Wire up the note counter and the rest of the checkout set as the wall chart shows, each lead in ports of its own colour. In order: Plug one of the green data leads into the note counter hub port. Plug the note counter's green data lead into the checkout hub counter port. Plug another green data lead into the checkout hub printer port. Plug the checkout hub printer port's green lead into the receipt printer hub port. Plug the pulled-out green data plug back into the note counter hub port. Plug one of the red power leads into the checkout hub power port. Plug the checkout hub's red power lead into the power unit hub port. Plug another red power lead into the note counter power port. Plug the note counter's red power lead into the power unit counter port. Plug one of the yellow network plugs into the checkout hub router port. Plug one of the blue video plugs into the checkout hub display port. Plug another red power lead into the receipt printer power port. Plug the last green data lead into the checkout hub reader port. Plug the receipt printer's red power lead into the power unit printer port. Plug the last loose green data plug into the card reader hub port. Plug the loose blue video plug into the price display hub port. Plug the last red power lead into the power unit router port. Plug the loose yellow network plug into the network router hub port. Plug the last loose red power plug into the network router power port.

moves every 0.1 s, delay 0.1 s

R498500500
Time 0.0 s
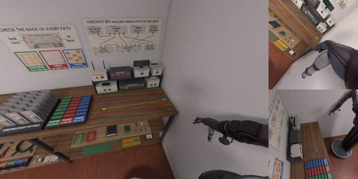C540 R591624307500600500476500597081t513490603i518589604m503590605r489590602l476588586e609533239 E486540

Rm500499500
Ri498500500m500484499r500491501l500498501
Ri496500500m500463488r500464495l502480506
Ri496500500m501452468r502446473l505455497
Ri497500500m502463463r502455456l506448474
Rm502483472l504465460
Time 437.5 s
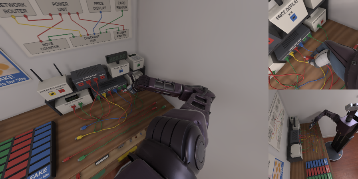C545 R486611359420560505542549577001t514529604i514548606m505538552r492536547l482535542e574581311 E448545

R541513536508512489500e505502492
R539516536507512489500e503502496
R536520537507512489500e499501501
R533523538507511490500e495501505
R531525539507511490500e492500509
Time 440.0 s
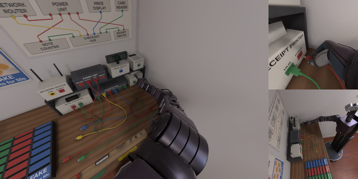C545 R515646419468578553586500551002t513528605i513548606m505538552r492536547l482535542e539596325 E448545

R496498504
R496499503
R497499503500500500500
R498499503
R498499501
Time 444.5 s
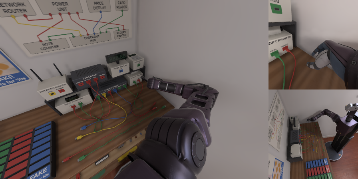C545 R531628389474589539565486575016t512519605i512559605m505536562r492534555l482532550e576578309 E448545

R512495473499484489500e518518463
R510496475499483489500e515515466
R509497476499483489500e512512468
R509497477499484489500e510509470
R508497479499484489500e509507472
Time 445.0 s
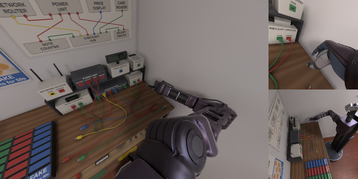C545 R537626375482594530536478591016t512519605i512559605m505536562r492534555l482532550e584586291 E448545

R508498480499484490500e508505474
R508498481499484490500e507504475
R509498482499484489500e506502477
R509499483499484489500e505501479
R509499484498484489500e505499480
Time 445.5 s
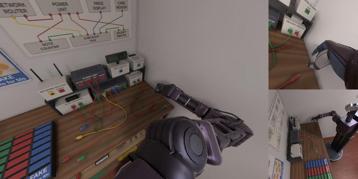C545 R543625366492597525504475597016t512519605i512559605m505536562r492534555l482532550e587587279 E448545

R508499484498484489500e504498482
R509499485499484489500e504497484
R510499487499483489500e504496485
R510500487498483489500e504495487
R510501488499484489500e503495488
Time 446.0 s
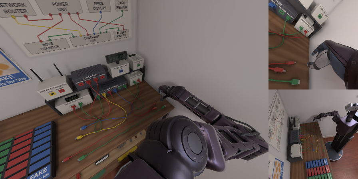C545 R549625358505598522471481594016t512519605i512559605m505536562r492534555l482532550e589586270 E448545

R510502489499485489500e503494490
R509503489500487488500e501499490
R508506490502492485500e494514488
R506509491505496482500e487528485
R503511492506498481500e481535485
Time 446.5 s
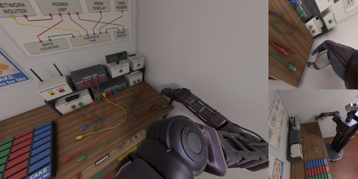C545 R554628353524593527450489586016t512519605i512559605m505536562r492534555l482532550e587590263 E448545

R502513493506499481500e477538486
R501514495506499482500e478532488
R499515497506499482500
R499516498506499481500
R498516498505499484500
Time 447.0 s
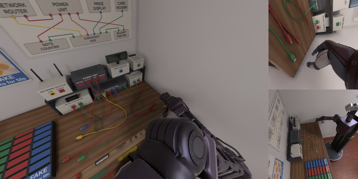C545 R556635351553577537446497584016t512519605i512559605m505536562r492534555l482532550e577605257 E448545

R498517499503499490500
R498515499
R499509499
hold
hold
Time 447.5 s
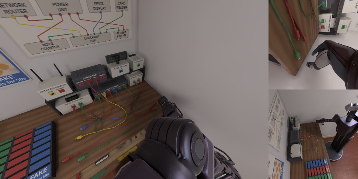C545 R556640351559571539445500583016t512519605i512559605m505536562r492534555l482532550e574609255 E448545

hold
R498499500500500499500
R499503501
R499513501
R499522502
R498527501
R498526501
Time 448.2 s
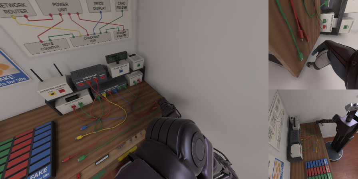C545 R556647351559570539445500583016t512519605i512559605m505536562r492534555l482532550e570612254 E448545

R498520500500499500500
R499513500
R499506500
hold
hold
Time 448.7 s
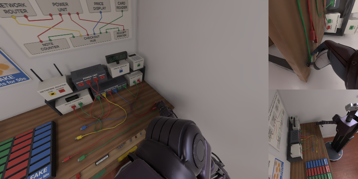C545 R556654352559570540444500583016t512519605i512559605m505536562r492534555l482532550e568614254 E448545

Rt501506500i501494500
hold
hold
Rt501505500i501493500
Rt501505500i501493500
Rt501505500i501493500
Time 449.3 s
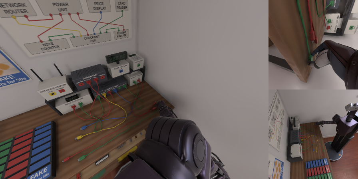C545 R556654352559570540444500583008t512525605i512555606m505536562r492534555l482532550e568614254 E448545

Ri501494499
Rt501508498i502489497
Rt502515494i503482493m500500498r500500498l500501498
Rt502520492i504478491m500500497l501500498
Rr500500497l501500498
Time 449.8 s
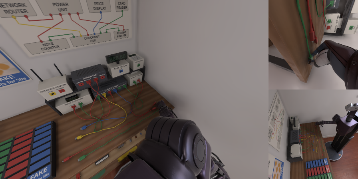C545 R556654352559570540444500583003t512528605i513552606m505537561r492534554l482533549e568614254 E448545

Rt502520492i504478491m500500497l501500498
Rm500500497r500500498
Rr500500498l500500498
R500502499
Ri504478490m500500497r500500498l500500498
R500497499
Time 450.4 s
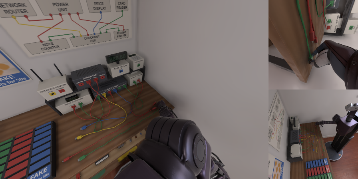C545 R556654352559570540444499583003t512529604i513552606m506537557r492533551l482533546e568614254 E448545

R500486499499499500500r500500498l500501498
R498472500498497501500t503518493i504480492m500501498r500501498
R495461499497493503500t502512496i502487496
R489456499496490504500t502509497i502490497l500501499
R478456500495488505500t501512496i502488496r499501499e527469519
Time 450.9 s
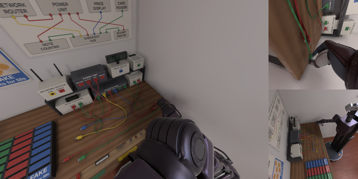C545 R555642351554573542438501579004t513528604i513551606m506538553r492534548l482534543e579604257 E448545

R467462501494486506500t501514495i502486495e512485522
R458471503493485506500t502516494i503483493l500501500e501499526
R454478504493484507500t502518493i503482492r500501499e499499532
R453483506493484507500t503520492i504480491
R454487506493484507500t503521492
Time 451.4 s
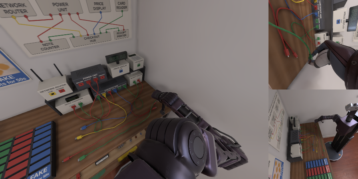C545 R536626353534583544420501560004t512528604i513551605m506538553r491535547l482535543e582599272 E448545

R456490508493484507500i504480492r500501500
R458492510493484507500
R461494514494484507500
R464498516494484507500
R466503519493484508500
